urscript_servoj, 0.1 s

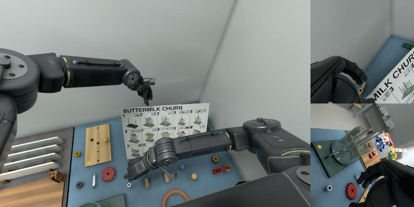R joints 39 39 -90 121 42 -42 -27, 284 15 183, 23 11 -97, -26 96 5, 35, tips 13 15 104, 20 63 106, 6 63 105, -8 34 55, -18 33 50. L joints 97 2 -124 72 103 -37 50, 537 -94 300, -37 -12 -92, -87 39 30, 34, tips 12 -16 105, 20 -63 105, 6 -63 105, -8 -34 55, -18 -33 50. Torso joints 926. Base. Camera 127 -20 810, 60 -15 -79, -25 -97 0
servoj([0.6774, 0.6741, -1.5625, 2.1056, 0.7342, -0.7317, -0.4652]) # right
rq_move(144) # right
set_thumb([0.013, 0.015, 0.104]) # right
set_index([0.020, 0.063, 0.106]) # right
set_middle([0.006, 0.063, 0.105]) # right
set_ring([-0.008, 0.034, 0.055]) # right
set_little([-0.018, 0.033, 0.050]) # right
servoj([1.6862, 0.0281, -2.1677, 1.2554, 1.8004, -0.6455, 0.8689]) # left
rq_move(148) # left
set_thumb([0.012, -0.016, 0.105]) # left
set_index([0.020, -0.063, 0.105]) # left
set_middle([0.006, -0.063, 0.105]) # left
set_ring([-0.008, -0.034, 0.055]) # left
set_little([-0.018, -0.033, 0.050]) # left
set_torso([0.926])
set_base([0.000, 0.000, 0.0000])

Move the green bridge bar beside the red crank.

servoj([0.6733, 0.6725, -1.5609, 2.1003, 0.7347, -0.7290, -0.4702]) # right
set_ring([-0.008, 0.034, 0.054]) # right
set_little([-0.017, 0.033, 0.049]) # right
servoj([1.5969, -0.1322, -2.0780, 1.0810, 1.6991, -0.8017, 1.1454]) # left
set_ring([-0.009, -0.034, 0.055]) # left
set_torso([0.928])
set_base([0.000, 0.000, -0.0002])
